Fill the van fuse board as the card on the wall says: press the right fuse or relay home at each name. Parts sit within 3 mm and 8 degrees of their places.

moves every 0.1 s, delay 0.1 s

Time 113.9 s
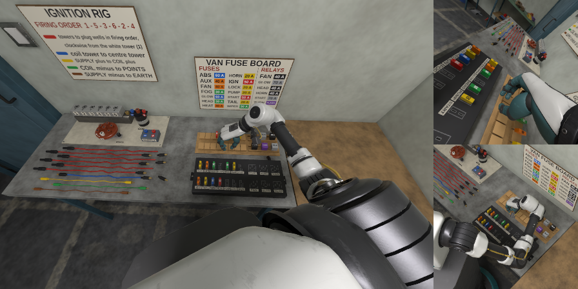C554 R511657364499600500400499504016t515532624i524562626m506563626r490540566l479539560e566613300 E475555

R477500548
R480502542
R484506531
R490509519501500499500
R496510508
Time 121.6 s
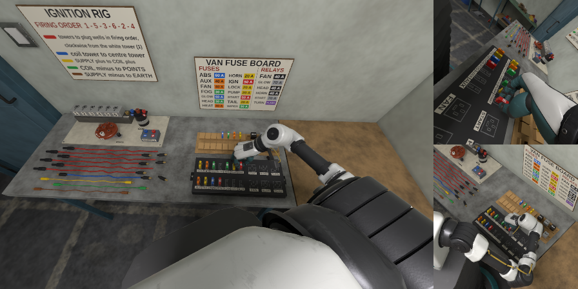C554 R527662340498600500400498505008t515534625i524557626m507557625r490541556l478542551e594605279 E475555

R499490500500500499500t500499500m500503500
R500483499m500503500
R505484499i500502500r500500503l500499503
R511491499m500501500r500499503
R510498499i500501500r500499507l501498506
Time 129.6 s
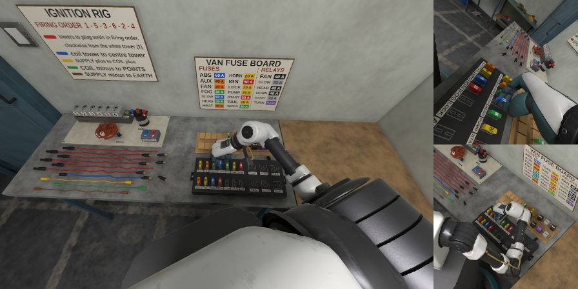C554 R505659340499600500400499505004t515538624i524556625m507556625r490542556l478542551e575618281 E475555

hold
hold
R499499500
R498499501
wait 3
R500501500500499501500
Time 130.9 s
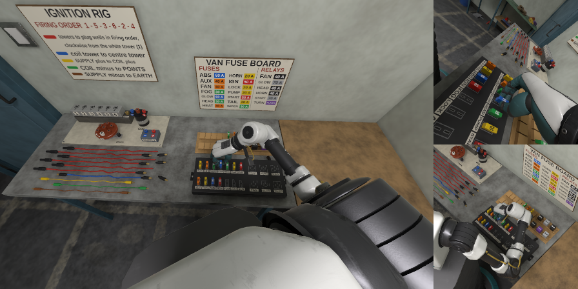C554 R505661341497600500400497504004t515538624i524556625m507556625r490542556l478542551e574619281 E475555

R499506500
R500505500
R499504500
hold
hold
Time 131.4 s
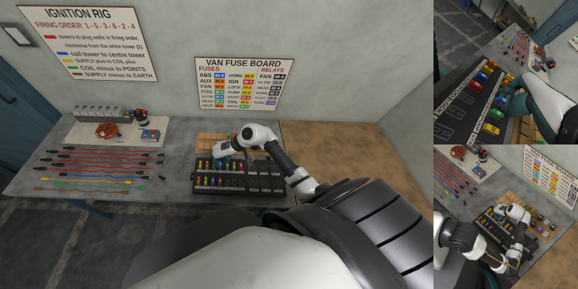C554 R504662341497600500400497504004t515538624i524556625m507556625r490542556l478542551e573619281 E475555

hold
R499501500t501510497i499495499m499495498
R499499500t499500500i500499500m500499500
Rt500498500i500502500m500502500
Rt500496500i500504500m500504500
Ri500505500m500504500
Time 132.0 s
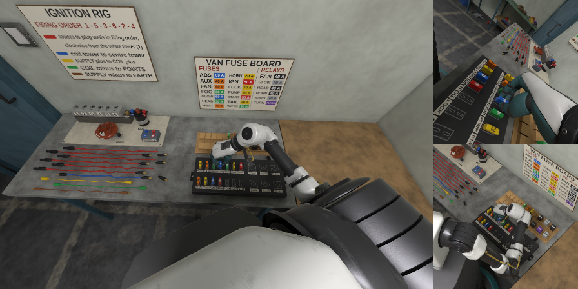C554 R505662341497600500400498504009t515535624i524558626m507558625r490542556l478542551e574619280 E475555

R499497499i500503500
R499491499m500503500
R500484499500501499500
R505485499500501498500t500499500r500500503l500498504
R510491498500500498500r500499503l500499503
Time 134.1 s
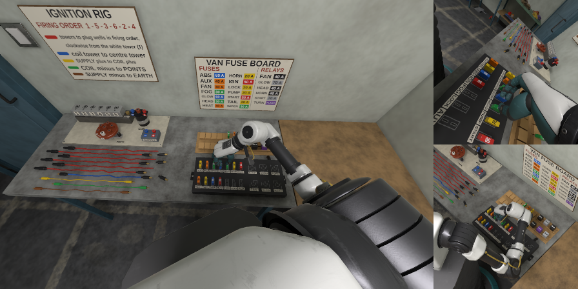C554 R508660342503600500400503504013t515532624i523559624m506560624r490540566l479540559e575618283 E475555

R500485512500500499500
R502486529500500501500i500502500m500501500
R506493543500500501500i500496499m500498499
R508498550500499501500t500500499i500495498m500497498
R508500551501499501500m500498499
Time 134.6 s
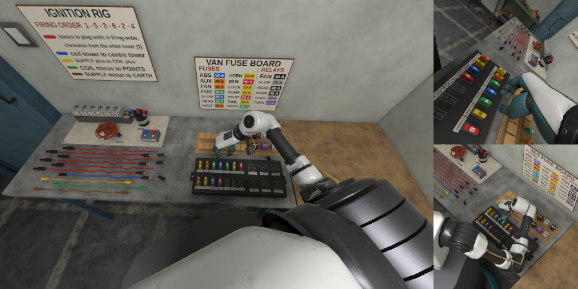C554 R510656354503600499400503504018t515531625i524565626m506563626r490540566l479540559e571615293 E475555

R508500552501500502500
R507500550
R507500548501500501500
R506503539501499501500
R505508529
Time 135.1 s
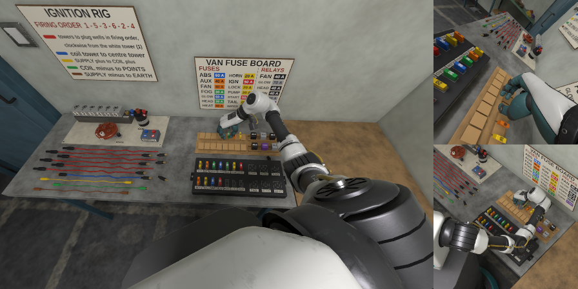C555 R514657380500600499400500503016t515531624i524562625m506562625r490540566l479540559e560607310 E475555

R503511517
R502510507
R501506500
hold
R499499498
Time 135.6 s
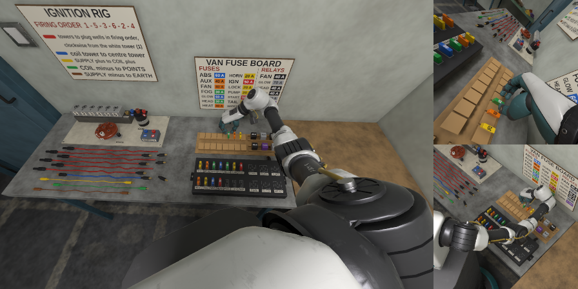C555 R516662386500600500400500503016t515531624i524562625m506562625r490540566l479540559e556604314 E475555

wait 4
R500498498
hold
R500498498
hold
hold
R500503498500501500500
R500508498
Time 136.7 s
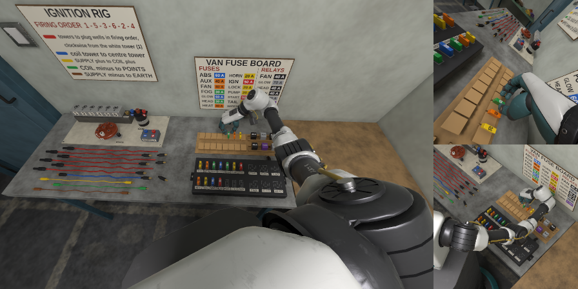C555 R515662386500600500400500503016t515531624i524562625m506562625r490540566l479540559e556605314 E475555

R499509498
R499507499
hold
R500500498
hold
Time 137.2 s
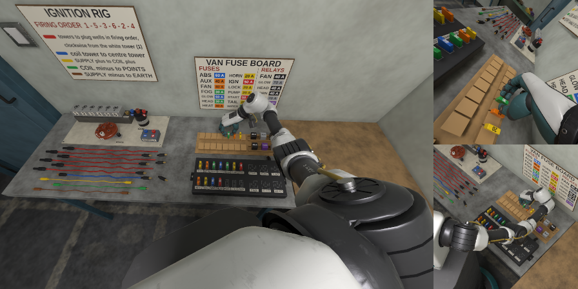C555 R516667386500600500400500504016t515531624i524562625m506562625r490540566l479540559e555605314 E475555

hold
hold
hold
Rt500503501i500496501m500495500
hold
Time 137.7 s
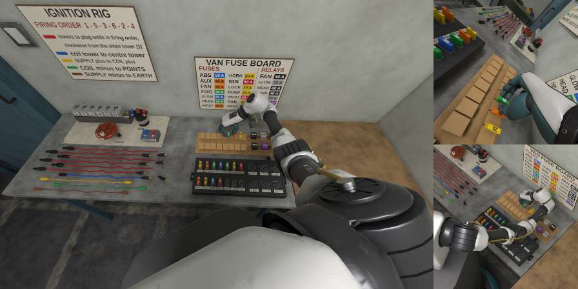C555 R516667386500600500400500504015t515532624i524562625m506562625r490540566l479540559e556605314 E475555

Rt500504500i499495500m500495500
Rt500506500i499493500m500495500
Rt500506500i500494500m500495500
Rt500504499i500497499m500498499
Rt501512495i499495497m499495496r500500498l500500499
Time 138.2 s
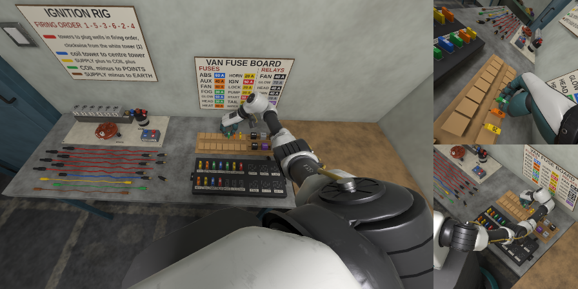C554 R516666386500600500400500504006t515535626i524556627m506556627r490540566l479540559e556605314 E475555

Rt502520492i498492496m499492495r500500497l500500497
R499494499t502521491i497490496m499491495r500500497
R499485499t502520492m500490495r500500497l501501498
R499474495r500500497l501501498
R499464489i498489496l501501498
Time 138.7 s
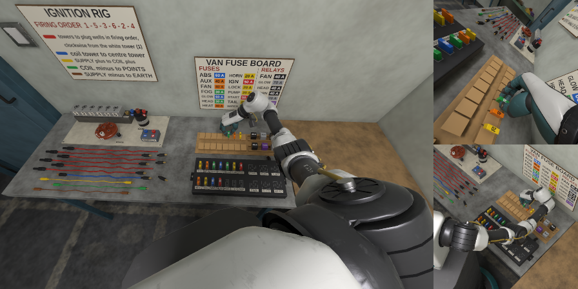C555 R516663386500600500400500504004t515537624i523556626m507556625r490540562l479540556e557605313 E475555

R499466476r500501497l500500498
R498478459
R496491446r500501497l500500498
R495497442499501501500
R495499441
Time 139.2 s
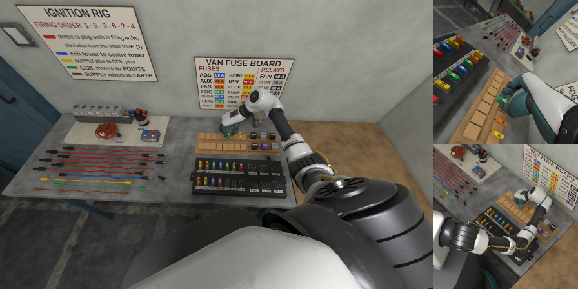C554 R514652368500600501400500504004t515537624i523556626m507556625r490541558l478541553e572611298 E475555

R495499441r500501499l500501499
R496499443
R496499443499500501500
R495499444r499501499l500500499
R495499447
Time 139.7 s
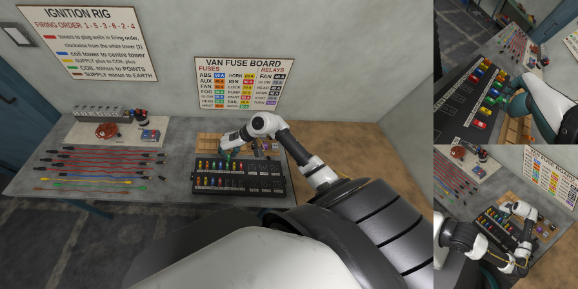C554 R512652339499600500400499505004t515537624i523556626m507556625r490542556l478542552e587611280 E475555

R496503456500500501500
R497510467
R498515481
R498514493
R498509499499500500500
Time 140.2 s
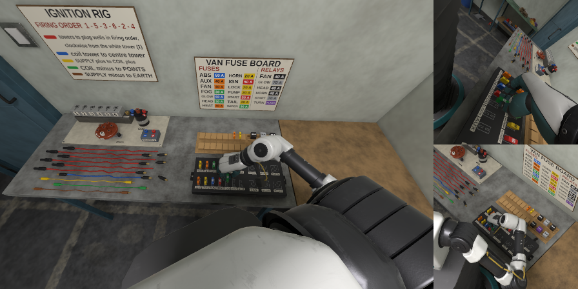C554 R511657321498600500400498505004t515537624i523556626m507556625r489543556l478542551e591610270 E475555

hold
R499500500
hold
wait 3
R498499501
R498499502
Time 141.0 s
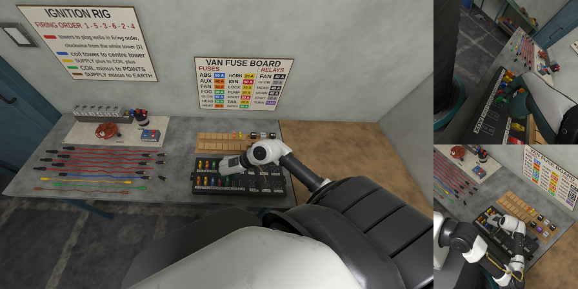C554 R511659321498600499400498505004t515537624i523556626m507556625r489543556l478542551e591611269 E475555

hold
hold
hold
R500501500500499500500
R500503500
R499504500500499500500t503519493
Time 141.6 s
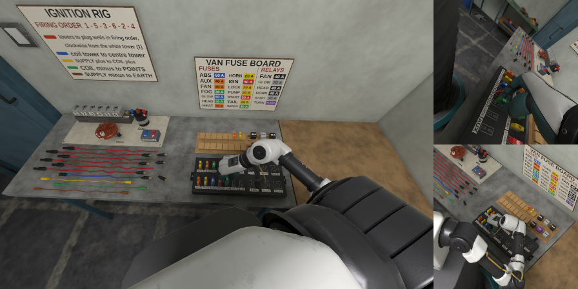C554 R511659322498600499400498505004t515537624i523556626m507556625r489543556l478542551e590611269 E475555

R499504500
R499504500
R499505500
R499506500
R499506500
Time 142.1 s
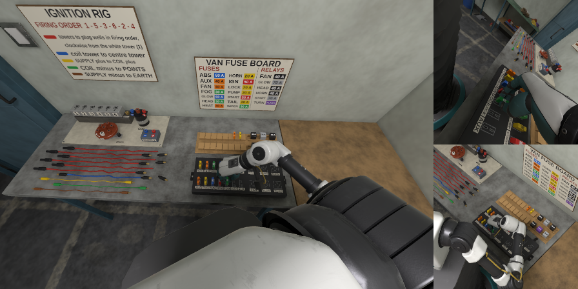C554 R511662322498600499400498504004t515537624i523556626m507556625r489543556l478542551e589613268 E475555

hold
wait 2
R499501500t501510497i499494498m499495498
R499500500t499500500i500499500m500499500
Rt500498500i500502500m500502500
R499500500t500496500i500504500m500504500
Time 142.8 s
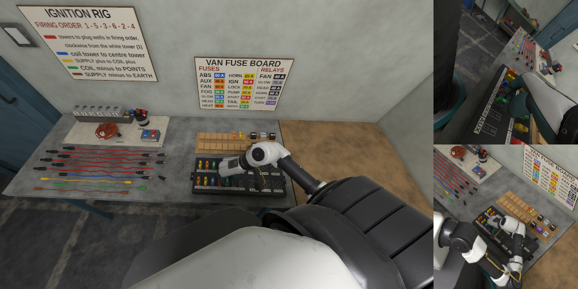C554 R511662322498600499400498504006t515535625i524556626m507556625r489543556l478542551e589613268 E475555

Rt500496500i500505500m500505500
R499498500
R499491500t500499500m501505501
R499485500500500499500
R504485500500501498500i500501500m500501500r500499502l501499502
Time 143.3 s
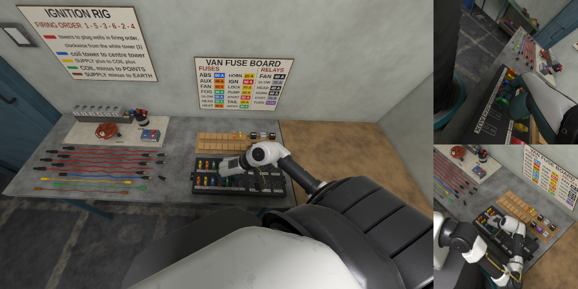C554 R511661321498600499400498504015t515531625i524561626m507562625r489543556l478542551e590612269 E475555

R510491500500501498500m499500500r500499504l500499503
R510498500r501497505l501497504
R505503500i500500499r500499506l501499505
R501506499
R499507499r500501503l500500503
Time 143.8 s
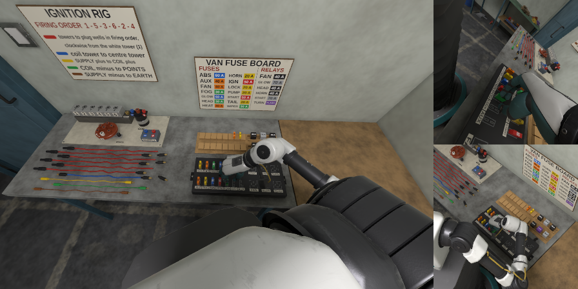C554 R515659321500600500400500505015t515531625i524562625m507562625r490540562l479539556e594608270 E475555

R499509500r500500502
R500511500r500500502l500500502
R500511501500500499500i500502501
R501512500i501503502m500503502
R502513500
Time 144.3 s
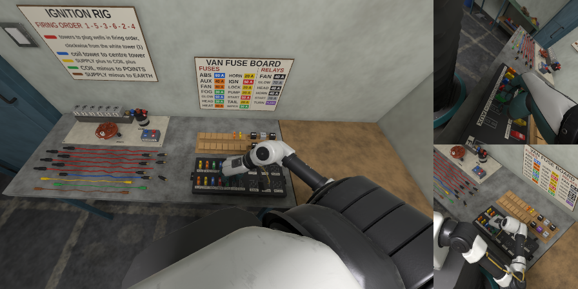C554 R514661322498600500400498504012t515531625i523559624m506559624r490541566l478539559e593609269 E475555

Ri501506503m500505503
Rm500506503
Ri502508504m500507504
Ri502509504m500508504
R502505501i502510504m500508504
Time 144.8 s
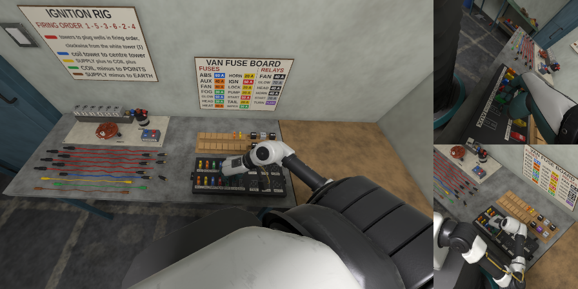C554 R514660322497600500400497504012t515531625i523557625m506559625r490541566l478539560e593609270 E475555

R500491502i502511503m501508503
R499484514i502511502m501507502
R500486534i500501499m500501500
R504493550i499495498m500496498
R507498557m500495498
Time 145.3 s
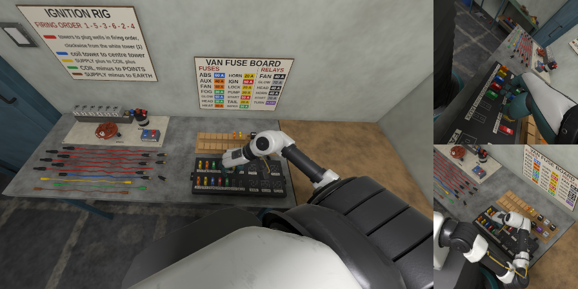C554 R515656333500600500400500505019t515531625i524565626m506565627r490541566l478539560e590609278 E475555

R507500558i499497499
R507501557501499500500
R507500557i500499500
R507500557
R507500556
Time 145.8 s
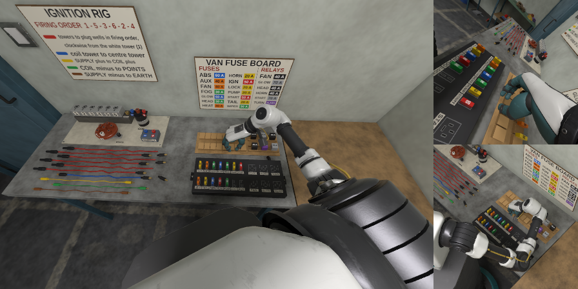C554 R520657363499600500400499504016t515531625i524562626m507562625r490541566l478539560e575611296 E475555

R507501554
R506503546
R505506536
R503509523501500499500
R502510510
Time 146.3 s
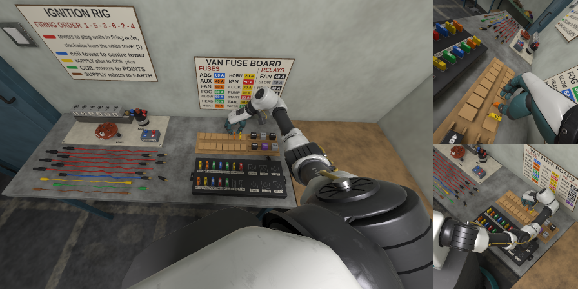C555 R523660385499600499400499503016t515531625i524562626m507562625r490541566l478539560e562604312 E475555

R501508501
hold
hold
hold
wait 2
R499498498
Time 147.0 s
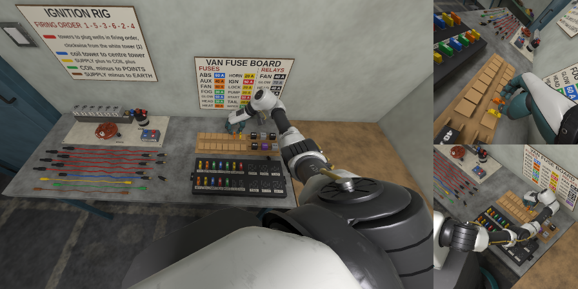C555 R523662386500600500400500503016t515531625i524562626m507562625r490541566l478539560e561604313 E475555

R500498497
hold
hold
hold
R499503499
R499508499
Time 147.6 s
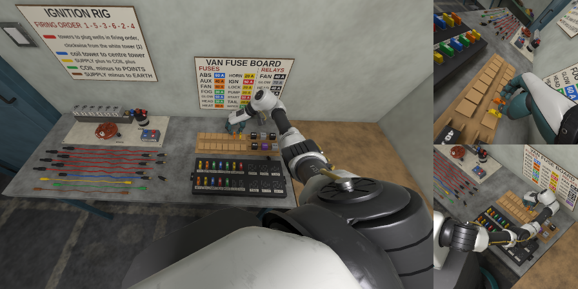C554 R523662385500600500400500503016t515531625i524562626m507562625r490541566l478539560e561604313 E475555

R499509499
R500506499500501500500
R500503499
hold
hold
